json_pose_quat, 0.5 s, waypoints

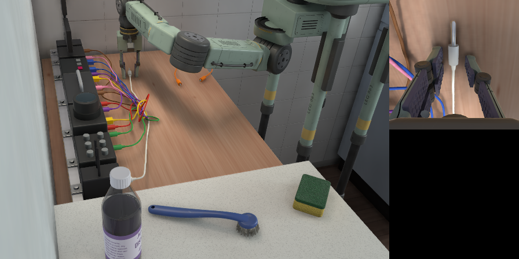R 650 -227 20, 0 0 -100, -99 16 0, 31. Base. Camera 930 1130 714, -31 -77 -56, -94 33 7
{"arm": {"position": [0.650, -0.227, 0.020], "rotation": [0.001, -0.649, 0.761, 0.001], "gripper": 0.031}, "base": [0.000, 0.000, 0.000]}

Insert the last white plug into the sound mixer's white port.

{"arm": {"position": [0.650, -0.227, 0.021], "rotation": [0.001, -0.649, 0.761, 0.000], "gripper": 0.000}}
